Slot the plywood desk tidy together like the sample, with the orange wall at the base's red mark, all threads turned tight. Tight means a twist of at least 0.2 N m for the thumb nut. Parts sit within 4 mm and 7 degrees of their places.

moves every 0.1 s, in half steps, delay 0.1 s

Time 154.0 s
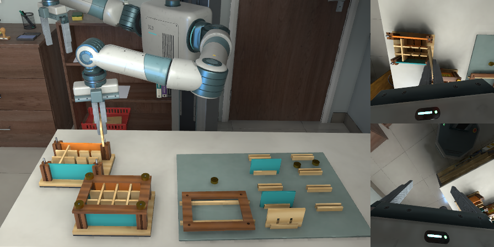C532 R379626600500600500577500436128e344579675 L435657492501600500599499515005e519605488

L380500519498530501500
L405498513499522503500
L435498509499514503500
L467498504499508503500
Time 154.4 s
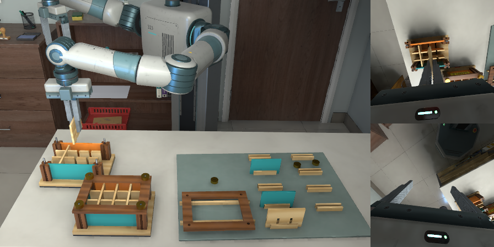C532 R379626601500600500577500436128e344579675 L416657495500600500600500499005e501604493

L489498502
hold
hold
hold
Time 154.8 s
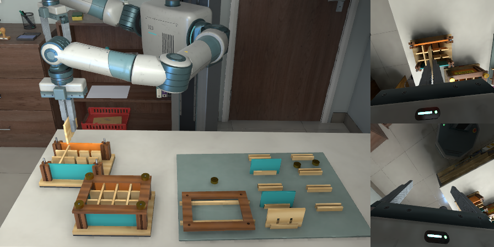C532 R379626601500600500577500436128e344579675 L415657495500600500600500498005e499604493

hold
hold
L504498500
L506498499
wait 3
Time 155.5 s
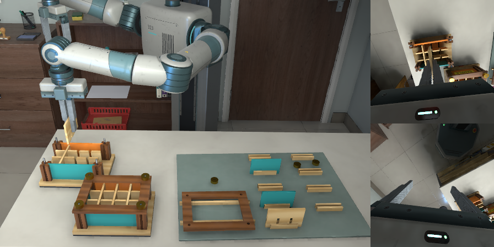C532 R379626601500600500577500436128e344579675 L416657495500600500600500498005e500604493

L503512501
L504528502499500498500
L504552502
L503568501
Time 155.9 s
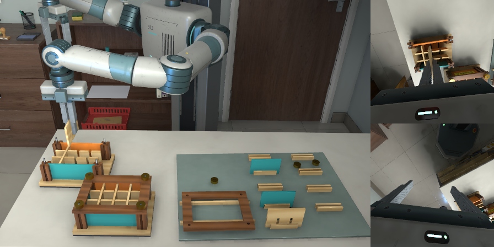C532 R379626601500600500577500436128e344579675 L416662495501600499600499498005e500607493

L503580501
L503584501
L503584501
L503578501
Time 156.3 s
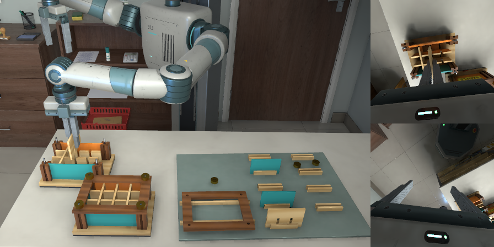C532 R379626601500600500577500436128e344579675 L416677495501600499600499498005e500615493

L503564501
L503550501
L503548501
L503546501
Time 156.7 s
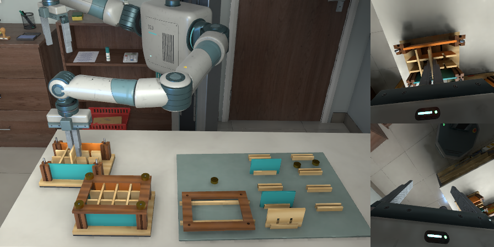C532 R379626601500600500577500436128e344579675 L415687495500600499600500498005e501620493

L503538501
L503526501
L503516501
L503510501
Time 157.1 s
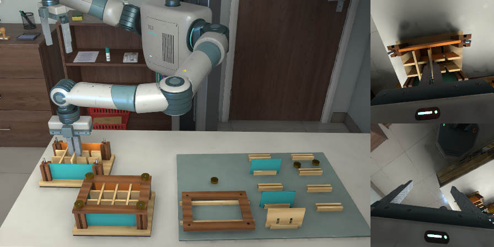C532 R379626601500600500577500436128e344579675 L416691495500600499600499498005e501623493

hold
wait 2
L503502501
L503506501
L503512501
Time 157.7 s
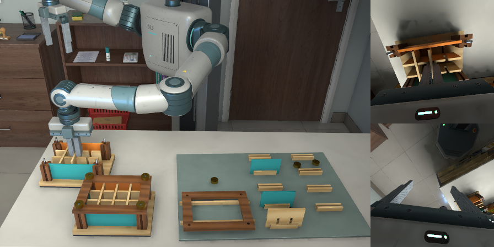C532 R379626601500600500577500436128e344579675 L415692495500600499600500498005e501624493

L503516501
L504516502
L504512502
hold
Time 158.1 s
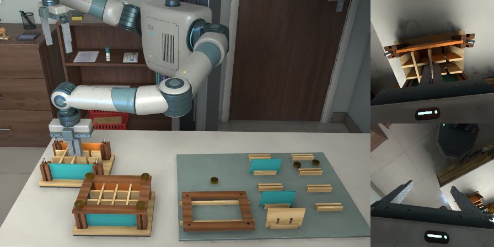C532 R379626601500600500577500436128e344579675 L415694495500600499600500498005e501625493

hold
L503498501500500500500
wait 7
L503498501500500500513
hold
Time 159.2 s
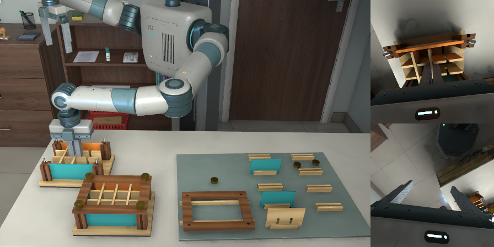C532 R379626601500600500577500436128e344579675 L415694495500600499600500498014e501625493

hold
hold
L501496502
L503478501
L503454501
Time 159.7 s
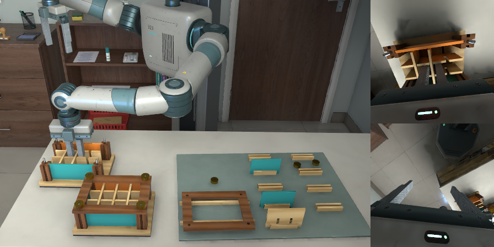C532 R379626601500600500577500436128e344579675 L416693495500600499600499498018e501624493

L503418501
L507394500
L533394489500498500500
L565412477500494500500
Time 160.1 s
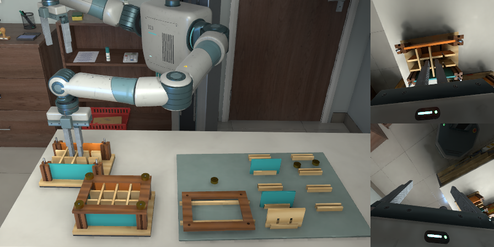C532 R379626601500600500577500436128e344579675 L417677494500600499600500499018e502616492

L597446464500486500500
L617470457500480500508
L625490455502474499500
L625496455502470499500
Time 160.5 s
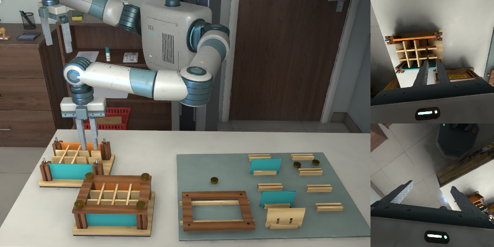C532 R379626601500600500577500436128e344579675 L435670487500600499600500509026e520613487

L625498455502466499500
L625498455500464500500
L626498456500462500500
L624500457500462500500
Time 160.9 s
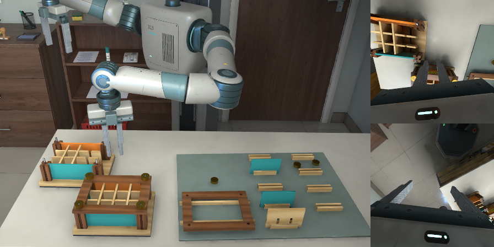C532 R379626601500600500577500436128e344579675 L460670478500600499594501533026e542613486

L624500457502460499500
L623498456502460499500
L625498455502458499500e603494519
L623498456500458500500
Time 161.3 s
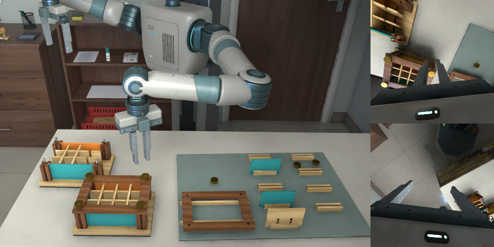C532 R379626600500600500577500436128e344579675 L482670469500600500583500556026e562614488

L623498456500458500500
L624498457499460498500
L623498456499460498500
L623498456499460498500
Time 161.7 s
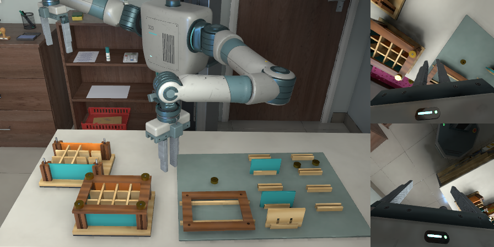C532 R379626600500600500577500436128e344579675 L501670462500600500568500573026e579613494

L623498456500460500500
L623498456500460500500
L623498456500462500500
L623498456499464498500
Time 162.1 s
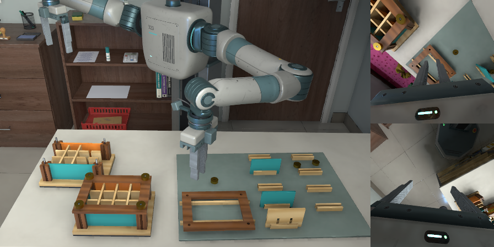C532 R379626600500600500577500436128e344579675 L523671454500600500549500587026e593613501

L624498457499466498500
L624500457499468498500
L623502456499470498500
L621506457499470498500
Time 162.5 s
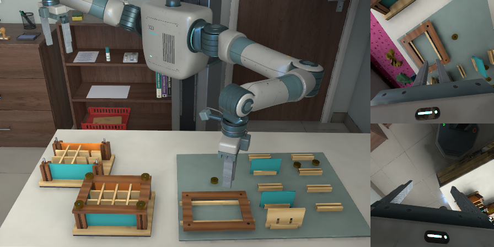C532 R379626600500600500577500436128e344579675 L545671445500600500530500595026e603613507

L621508457499470498500
L621510457500468500500
L619512458500466500500
L613514459499466498500
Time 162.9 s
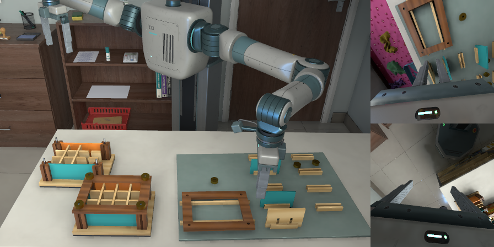C532 R379626600500600500577500436128e344579675 L566673437500600501511499599026e607613511

L593512469499472498500
L566508478499482498500
L536502490497490499500
L514500496
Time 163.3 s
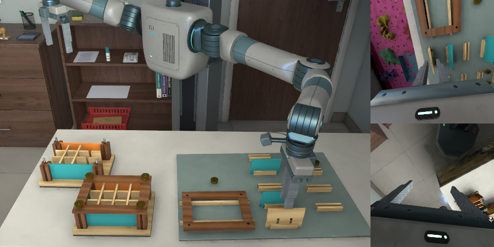C532 R379626600500600500577500436128e344579675 L580675432500600501497499600026e608614512

hold
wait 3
L499496503
L498496504
hold
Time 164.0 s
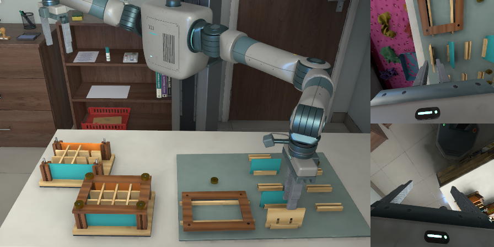C532 R379626600500600500577500436128e344579675 L580676432500600500496500600026e609614512

L497496502
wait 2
L499496503
L499506503
L499526503500502500500
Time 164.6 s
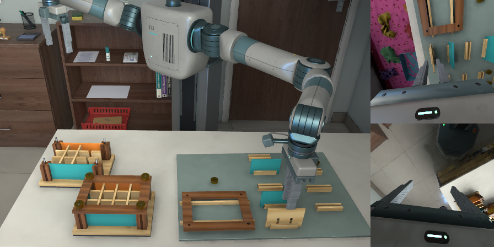C532 R379626600500600500577500436128e344579675 L580675432500600500496500600026e609614512

L500550504
L500568504
L499572503
L499566503e496508493
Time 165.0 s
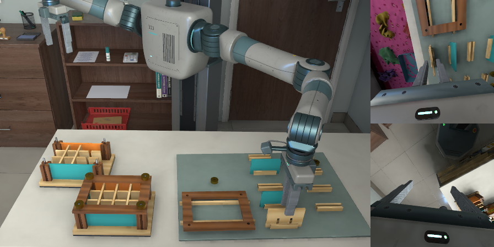C532 R379626600500600500577500436128e344579675 L580687432500600500497500600026e609615512

L499552503e496502493
L499530503
hold
hold
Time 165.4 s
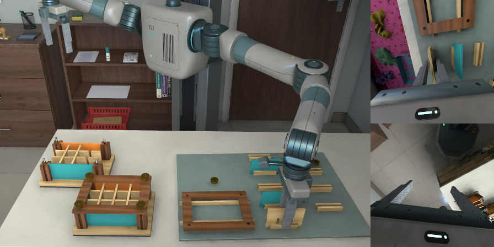C532 R379626600500600500577500436128e344579675 L580694432500600500497500600026e608616512

L499496503500500500474
hold
hold
hold
